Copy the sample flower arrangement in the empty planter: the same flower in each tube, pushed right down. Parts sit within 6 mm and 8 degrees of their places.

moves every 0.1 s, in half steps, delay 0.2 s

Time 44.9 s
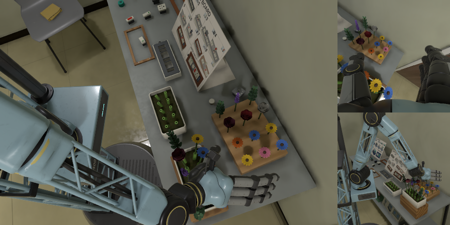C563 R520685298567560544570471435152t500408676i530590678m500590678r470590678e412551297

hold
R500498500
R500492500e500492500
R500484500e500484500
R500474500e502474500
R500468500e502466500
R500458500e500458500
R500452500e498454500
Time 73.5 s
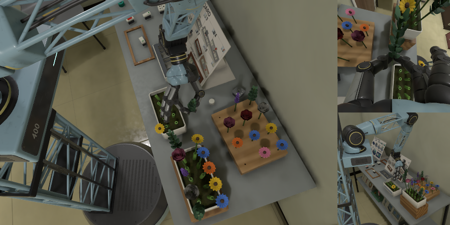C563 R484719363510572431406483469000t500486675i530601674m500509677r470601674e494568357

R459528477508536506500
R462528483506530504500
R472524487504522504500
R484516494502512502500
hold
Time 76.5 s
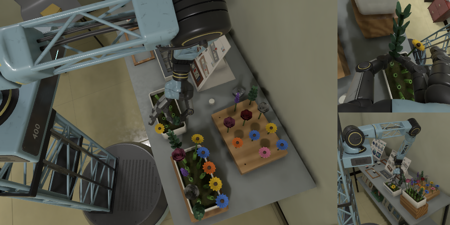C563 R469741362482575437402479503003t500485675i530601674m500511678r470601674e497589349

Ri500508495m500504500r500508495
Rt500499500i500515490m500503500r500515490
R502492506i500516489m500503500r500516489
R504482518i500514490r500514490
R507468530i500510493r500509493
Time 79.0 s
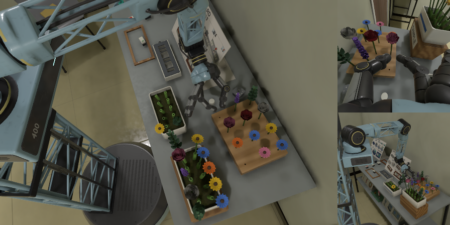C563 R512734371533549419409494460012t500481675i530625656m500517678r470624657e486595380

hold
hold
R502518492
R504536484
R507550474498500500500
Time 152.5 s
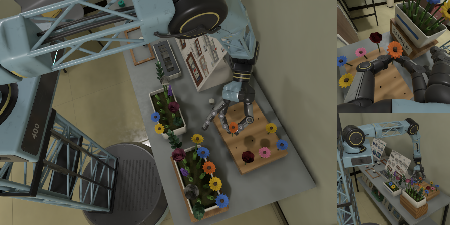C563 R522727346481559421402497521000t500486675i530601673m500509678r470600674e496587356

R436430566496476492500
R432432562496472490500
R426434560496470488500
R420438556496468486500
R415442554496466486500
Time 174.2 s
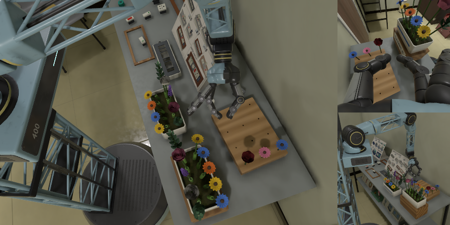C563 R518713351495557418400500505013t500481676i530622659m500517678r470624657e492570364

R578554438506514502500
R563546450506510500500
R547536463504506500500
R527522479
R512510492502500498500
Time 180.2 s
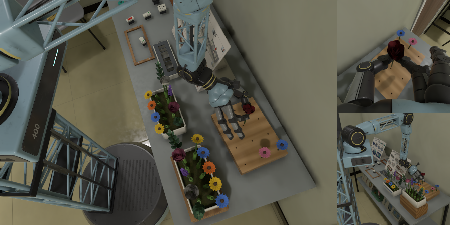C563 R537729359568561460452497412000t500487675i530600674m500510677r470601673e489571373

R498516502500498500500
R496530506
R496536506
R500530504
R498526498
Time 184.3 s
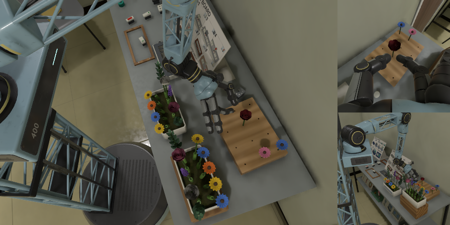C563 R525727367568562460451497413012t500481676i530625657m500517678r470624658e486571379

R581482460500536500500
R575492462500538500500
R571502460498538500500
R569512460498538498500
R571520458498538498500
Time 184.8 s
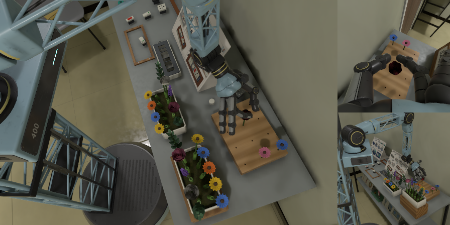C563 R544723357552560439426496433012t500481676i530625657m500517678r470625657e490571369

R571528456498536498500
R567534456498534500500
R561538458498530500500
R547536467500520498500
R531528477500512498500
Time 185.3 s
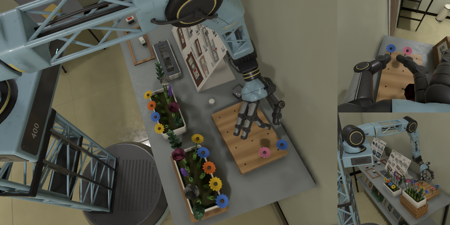C563 R559729347532559426410495458012t500481676i530625657m500517678r470625657e494586361

R516514490
hold
hold
hold
R500520494
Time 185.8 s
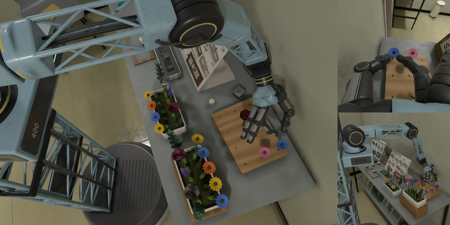C563 R565734343526558423406496465012t500481676i530625657m500517678r470625657e495598358

R502542488
R501562480
R503562478
R503554474500500498500
R507538472t500501500m500499500
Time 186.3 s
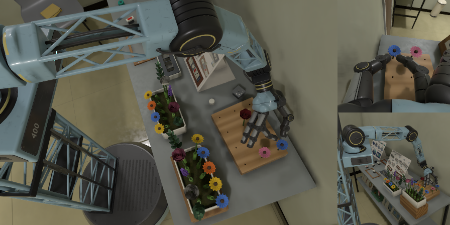C563 R565743340525559423406495465012t500481676i530625657m500517678r470625657e494604357

R511524470t500504500m500496500
R509514472
R508504484t500504500m500496500
Rt500504500m500496500
Rt500504500m500496500
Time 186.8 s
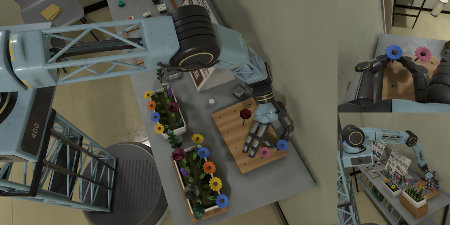C563 R567750334526559423406496466006t500484676i530625657m500513678r470625657e493614354

R498500498t500499500m500499500
Rt500502499i500499501m500495498r500497502
R500490498t500504498i500494505m500493497r500493506
R500472500i500492507r500493506
R502450500t500505498i500492506r500492506e510444504
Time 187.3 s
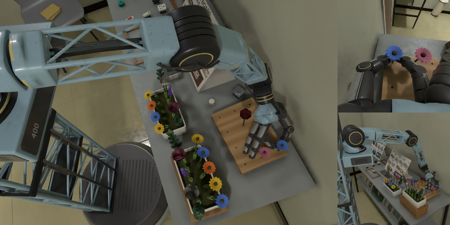C563 R567750333526559423406496465002t500486676i530624657m500511678r470623658e493614353

R500434500i500492506r500492506
R500428500i500493505r500492506
R500430500i500492505r500492505
R500446500i500493505r500492505
R500472500i500494504
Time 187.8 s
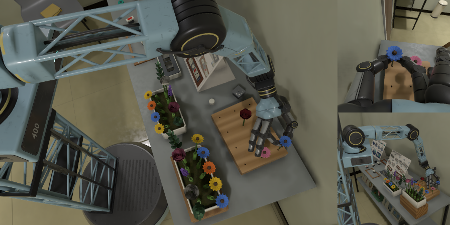C563 R567736333527559423407497465001t500486675i530612667m500511678r470611668e496600353

Ri500495503r500494503
Ri500499501
Ri500499500r500496502
R496496500
R480488509i500501499
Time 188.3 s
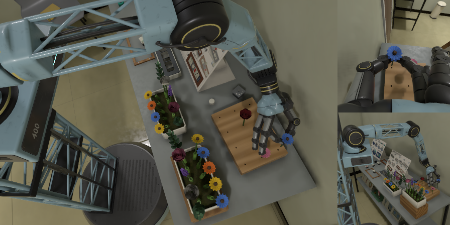C563 R567731333526559423406496465001t500487675i530605672m500511678r470601673e496594353

R461476521498498498500i500498501
R435460534496496498500
R417450542496494498500
R407444549496494498500
R405446551494494498500i500498501
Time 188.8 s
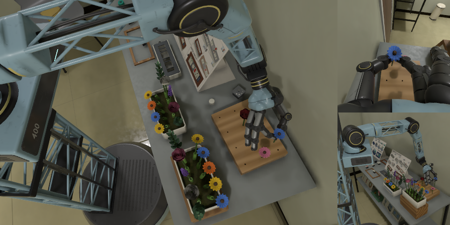C563 R558726338529557423407497463000t500487675i530602673m500510678r470600674e496586356

R405446553492494496500
R405446553492494496500
R405448553492494496500e468448561
R403448553492494496500
R403450553492492496500
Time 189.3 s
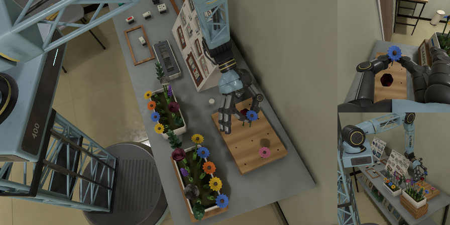C563 R535712351536553423410499456000t500487675i530601674m500510678r470600674e491569368

R403452555492492494500
R403454555490492494500
R401456557490492494500
R404456559490490494500
R402460557492490492500
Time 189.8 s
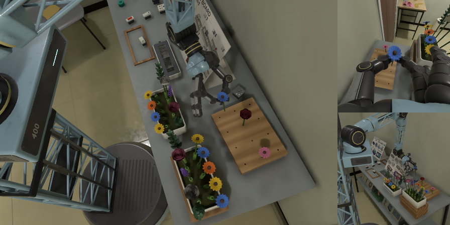C563 R511699364545546423414500449000t500487675i530601674m500510678r470600674e481558383

R402462559492490492500
R400466559492490492500
R402470561492490492500
R398476561492492492500
R398482561492492492500
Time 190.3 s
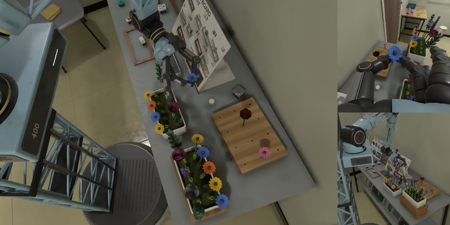C563 R486690378556538426420502440000t500487675i530601674m500510678r470600674e468553399

R398490561492490492500
R398502561492490492500
R398514561494490492500
R402532557494490492500
R407548551494492492500
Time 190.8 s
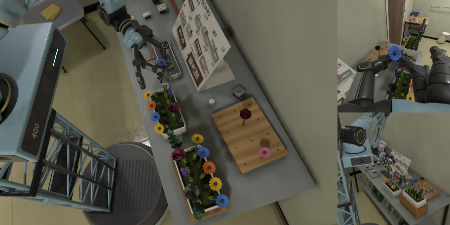C563 R461687393564530429425503433000t500487675i530600674m500510678r470600674e452557417

R417570540496492492500
R427586532496492492500
R439598520496492494500
R450606511498492496500
R464606501498492496500e454618517
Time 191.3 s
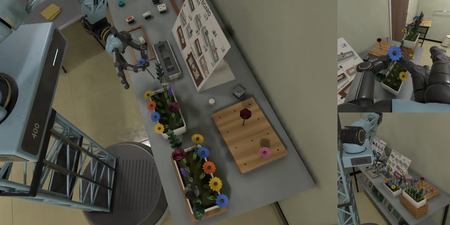C563 R440702404571522433431505428000t500487675i530600674m500510678r470600674e434577433

R472602495498492496500
R484584492500494498500
R494560492
R500530494502498500500
R500512496
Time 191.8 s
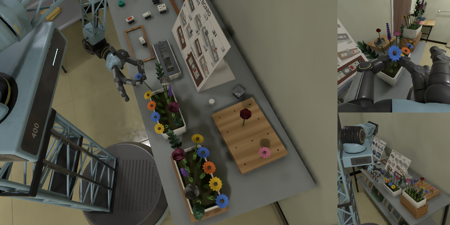C563 R432726405575518436435506424000t500487675i530600674m500510678r470600674e422605438

hold
hold
hold
R502510502500502502500
R504522504
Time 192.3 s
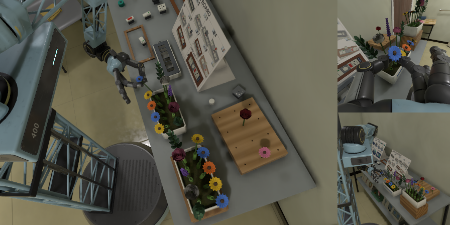C563 R432729404576518437435506424000t500487675i530600674m500510678r470600674e421609438

R506528502e490520500
R506526500502502500500e482516504
R506520498e480508507
R508518496e480504507
R508516496e474504509
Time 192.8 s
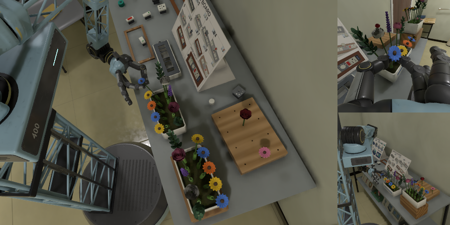C563 R433734405574519436434506425000t500487675i530600674m500510678r470600674e419612437

R504514498e474502509
R502506498
hold
hold
hold
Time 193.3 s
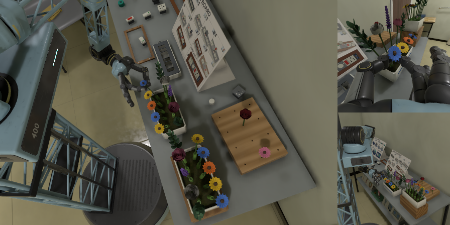C563 R434737404574519436434506425000t500487675i530600674m500510678r470600674e414614439

R500500500
Re482498506
Re460490515
Re447488519
Re448488517
Re448490515
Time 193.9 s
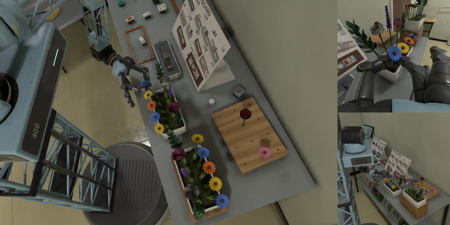C563 R435738404574519436434506425000t500487675i530600674m500510678r470600674e411613440

Re450490513
Re452492511
R502504500e464500507
R508516498
R512524494
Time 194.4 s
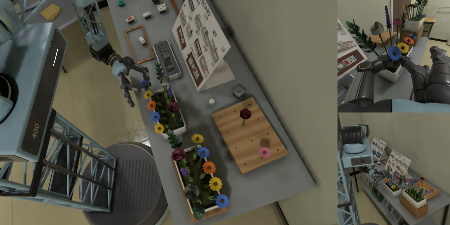C563 R434738403574519436434506425000t500487675i530600674m500510678r470600674e398610444

R512526492
R506516494t500502500m500497499
R502504498t500499500m500501500
R500498500
Rt500499500m500501500
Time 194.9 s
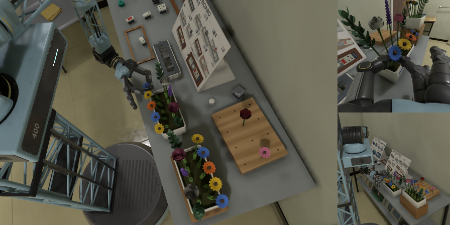C563 R436742403574519435434506426000t500487675i530600674m500510678r470600674e396614443

Rt500499500m500501500
Rt500498500m500502500
Rt500496500m500503500
Ri500503498m500504500r500503498
Ri500513492r500514492
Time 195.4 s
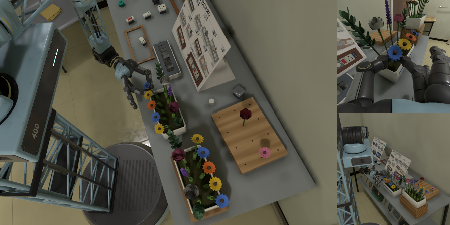C563 R436742403574519436434506425004t500485675i530600674m500513678r470600674e396614444

Ri500516490r500516490
Rt500499500i500516489r500516489e478500505
Ri500512491r500512491e462496507
Ri500508493r500508493e456496507
Rr500504496e462498505
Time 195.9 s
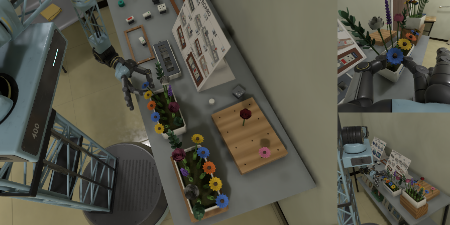C563 R437742403574519435434506426011t500482676i530616664m500516678r470615664e395614444

R494500506t500496500i500502498m500504500r500502498e468502503
R484502514t500493500i500503497m500507500e472504503
R473506525t500490500i500503497m500510500e478506501
R465510531t500489500i500505496m500511500e472512501
R459508539t500488500m500511500e462510501
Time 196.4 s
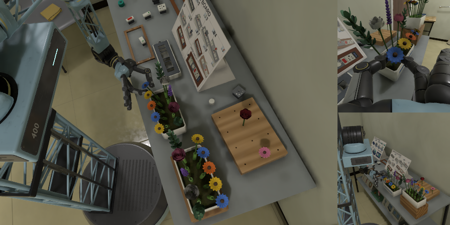C563 R435742404574519435434506426018t500478676i530621660m500520678r470621660e386614445

R451502543t500488500m500511500r500503497e458508501
R449492545t500488500m500511500
R449480543t500488500m500512500
R461476537t500490500m500509500
R477476533r500504496
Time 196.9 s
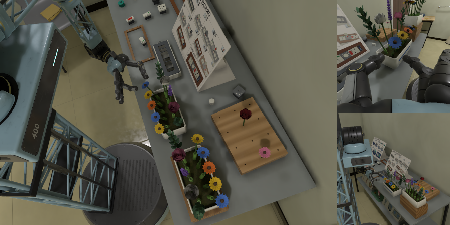C563 R423742415574519436434506425054t500460676i530623658m500538678r470622659e377614445

R499478536502498504500
R519474549504498510500
R534466567506498518500
R544462581509498524500e548420507
R548460585511496526500
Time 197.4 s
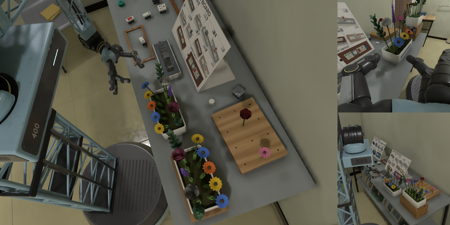C563 R420737424574522437434505425069t500453676i530623658m500545678r470622659e377608446

R548462581511496524500
R540468569507498520500
R532474555504498514500
R519484535504498508500
R508492516
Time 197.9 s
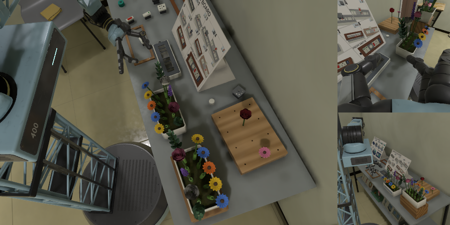C563 R431728444569541440435497424069t500452676i530623658m500545678r470622659e390591447

hold
hold
hold
hold
hold
